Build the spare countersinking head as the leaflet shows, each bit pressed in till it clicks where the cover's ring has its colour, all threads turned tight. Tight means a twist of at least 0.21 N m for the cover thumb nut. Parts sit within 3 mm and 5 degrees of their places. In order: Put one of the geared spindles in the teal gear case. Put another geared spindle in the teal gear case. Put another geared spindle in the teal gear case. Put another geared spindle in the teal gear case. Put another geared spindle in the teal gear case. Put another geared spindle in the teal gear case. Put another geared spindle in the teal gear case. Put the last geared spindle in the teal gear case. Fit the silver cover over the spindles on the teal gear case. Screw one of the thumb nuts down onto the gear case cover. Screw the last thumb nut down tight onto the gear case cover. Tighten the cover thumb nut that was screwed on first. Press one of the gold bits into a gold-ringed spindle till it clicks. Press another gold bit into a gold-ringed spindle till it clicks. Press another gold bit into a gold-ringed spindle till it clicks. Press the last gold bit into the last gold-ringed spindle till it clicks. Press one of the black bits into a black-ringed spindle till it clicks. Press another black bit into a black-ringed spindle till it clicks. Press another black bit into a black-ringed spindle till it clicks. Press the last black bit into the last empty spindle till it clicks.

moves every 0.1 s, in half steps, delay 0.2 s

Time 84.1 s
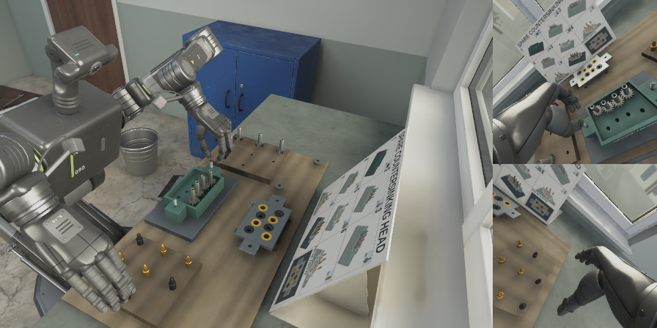C537 R448617329500600500591500458096t515488623i521606624m504606625r487607622l472604602e359609327 L486627434502600498409503542019t515470624i523436625m506437625r490460566l478461559e469587525

L523500607501500502500e482536597
L523498607e476540594
L522502605e476548586
L524508604501500502500e472552584
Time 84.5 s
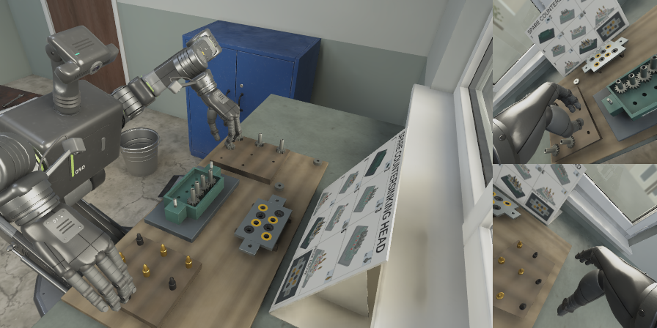C537 R448618329500600500591500458096t515488623i521606624m504606625r487607622l472604602e359609327 L491628455501600499409501542019t515470624i523436625m506437625r490460566l478461559e466594544

L519524588
L511546556
L504556526503500500500
L501550509
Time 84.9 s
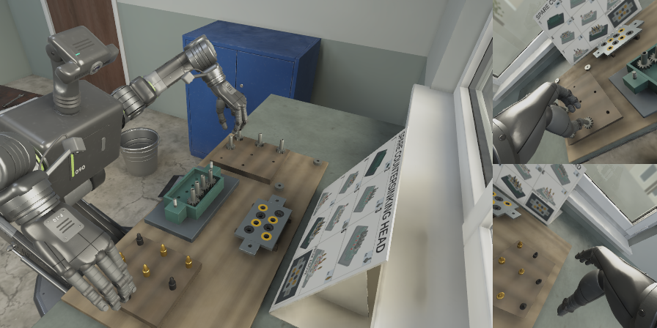C537 R448617329500600500591500458096t515488623i521606624m504606625r487607622l472604602e359609327 L495632472500600499409501542019t515470624i523436625m506437625r490460566l478461559e461604559

L500532503
hold
hold
hold
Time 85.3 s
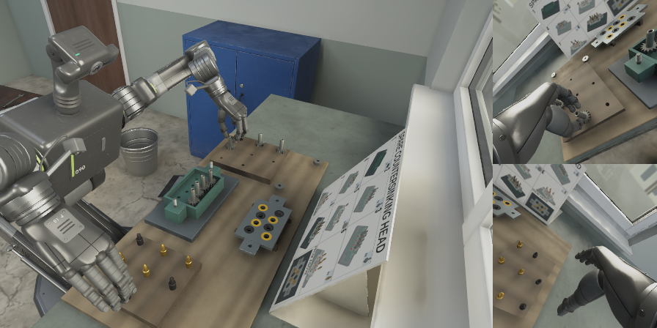C537 R449618329500600500591500458096t515488623i521606624m504606625r487607622l472604602e359609327 L495640473500600500409500542019t515470624i523436625m506437625r490460566l478461559e461608561

hold
hold
hold
L497498500
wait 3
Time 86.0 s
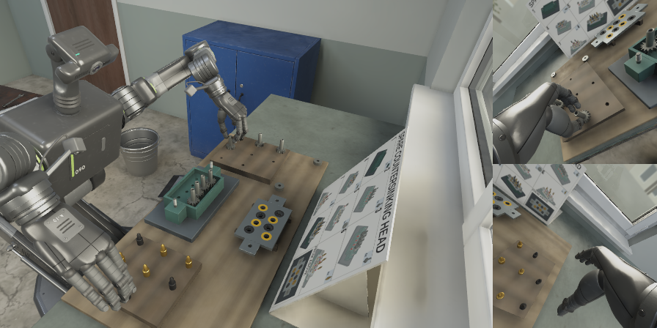C537 R448617329500600500591500458096t515488623i521606624m504606625r487607622l472604602e359609327 L495640473500600500409500542019t515470624i523436625m506437625r490460566l478461559e461608560

L498500501t500498500i501503500m500502500
L500502500t500496500i501505500m500504500
Li500505500m500504500
Lt500496500i500506500m500505500
Lt500496500i500506500m500505500
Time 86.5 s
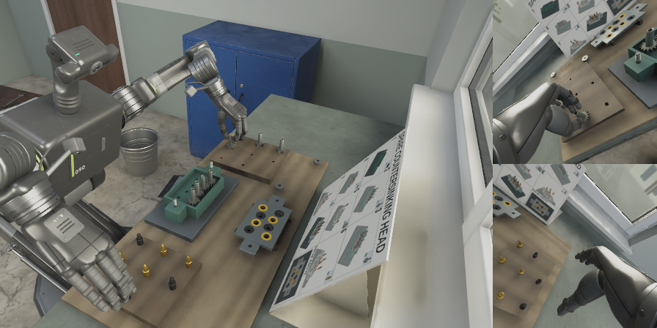C537 R448617329500600500591500458096t515488623i521606624m504606625r487607622l472604602e359609327 L495640473500600500409500542013t515467624i524440626m506440625r490460566l478461559e461608560

Lt500496500i500506500m500505500
Lt500501500i500506500m500505500
Lt500499500i499502499m501500500
Lt501495499i499502499m500501499r500500499
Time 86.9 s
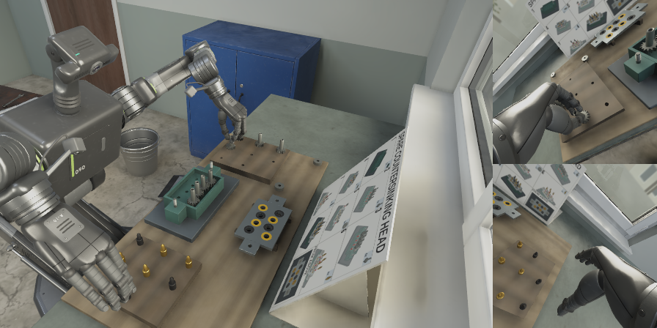C537 R448617329500600500591500458096t515488623i521606624m504606625r487607622l472604602e359609327 L495640473500600500409500542006t514466625i524446626m506445626r490460566l478461559e461608560

Lr500500498l501500498
L497490502t501494498i500502499m500502499r500500497
L497480502t501495499l500499498
L498462501i499503499r499499498l500499498
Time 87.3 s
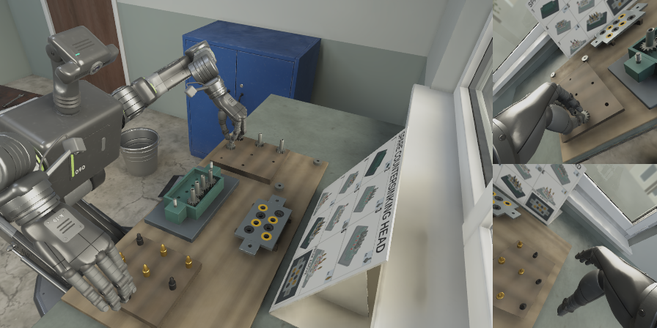C537 R448617329500600500591500458096t515488623i521606624m504606625r487607622l472604602e359609327 L495640473500600500409500542005t515465624i524446626m506445625r491460564l479461558e461608560

L497448500t500496499
L495428494
L491416484
L479418461
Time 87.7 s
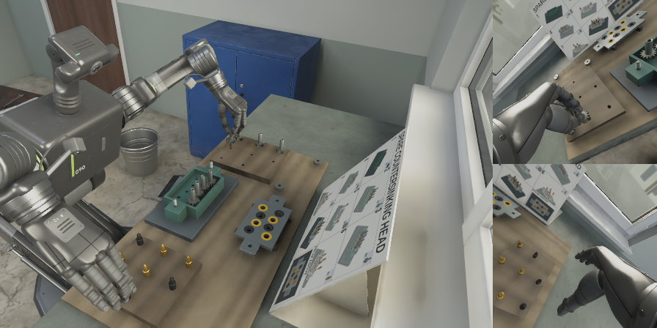C537 R448617329500600500591500458096t515488623i521606624m504606625r487607622l472604602e359609327 L495631472500600500409500542004t515465624i524446626m507445625r490459562l479460556e461605558

L467430435
L457458413497500500500
L451480402
L449494399
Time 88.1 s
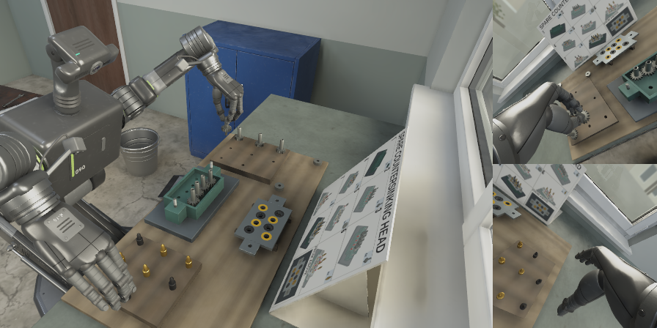C537 R448617329500600500591500458096t515488623i521606624m504606625r487607622l472604602e359609327 L490618461500600500409500542004t515465624i524446626m507445625r490459562l479460556e464594547

L450496398
L449498396e506456402
L449498399e497458401
L449498399499500498500e493462399
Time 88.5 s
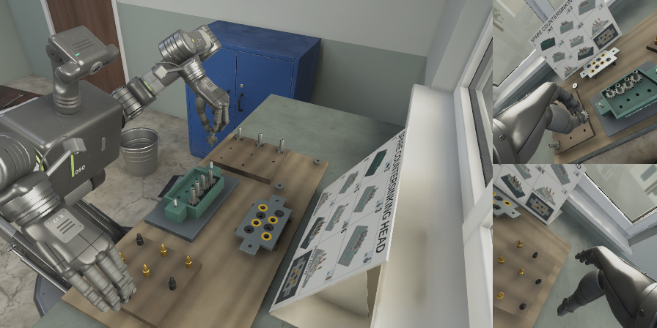C537 R448618329500600500591500458096t515488623i521606624m504606625r487607622l472604602e359609327 L480617440500600499409501542004t515465624i524446626m507445625r490459562l479460556e467585528

L450498400e490470398
L450498400e485474397
L452504404497500500500e482482400
L461526419
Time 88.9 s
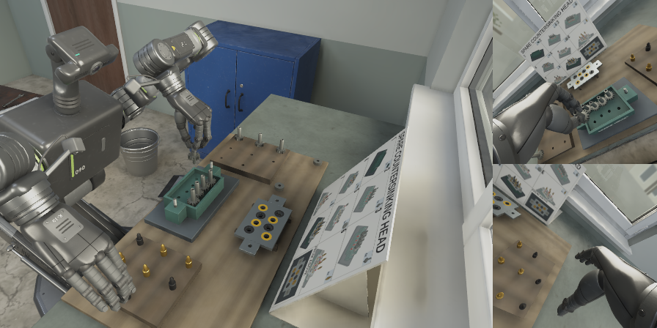C537 R448618329500600500591500458096t515488623i521606624m504606625r487607622l472604602e359609327 L471617420501600499409501542004t515465624i524446626m507445625r490459562l479460556e465578508

L471550442
L484558472
L493546490
L498528504
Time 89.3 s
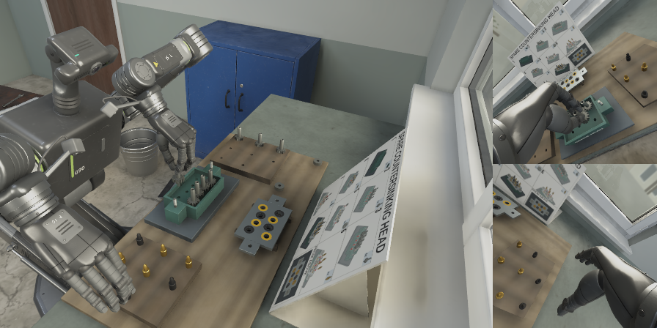C537 R448618329500600500591500458096t515488623i521606624m504606625r487607622l472604602e359609327 L465625406501600499409502542004t515465624i524446626m507445625r490459562l479460556e464579495

L498512504
hold
hold
hold
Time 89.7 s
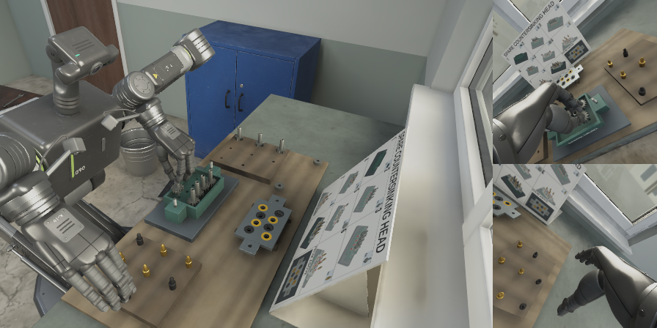C537 R448617329500600500591500458096t515488623i521606624m504606625r487607622l472604602e359609327 L465629406501600498409502542004t515465624i524446626m507445625r490459562l479460556e465580494

hold
hold
Lt499496499r500500499
L499496506
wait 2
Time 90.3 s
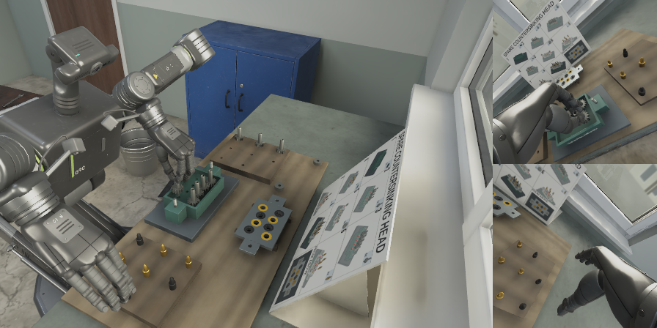C537 R448618329500600500591500458096t515488623i521606624m504606625r487607622l472604602e359609327 L465629406501600498409502542004t515465624i524446626m507445625r490459562l479460556e465580494

hold
L498502501
L498506501
L500510503
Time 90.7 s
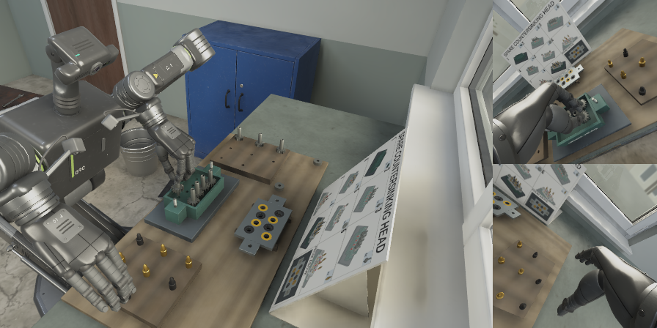C537 R448618329500600500591500458096t515488623i521606624m504606625r487607622l472604602e359609327 L465629407501600498409502542004t514465624i524446626m507445625r490459561l479460556e465580494

L500510503499500498500
L500512503
L498514504499500498500e500500497
L498518504499500498500e500502497
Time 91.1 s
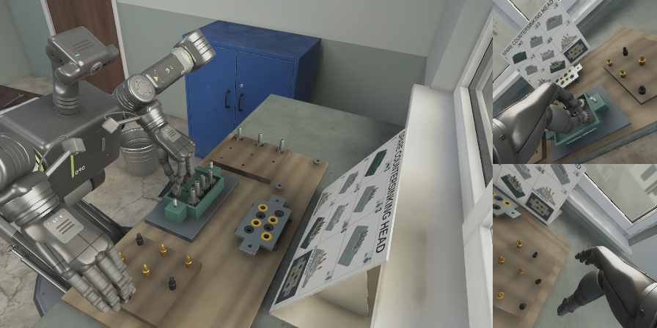C537 R448618329500600500591500458096t515488623i521606624m504606625r487607622l472604602e359609327 L465632406502600498409502542004t514465624i524446626m507445625r490459561l479460556e466581494

L498516504e502504496
L500512503e503506498
hold
hold
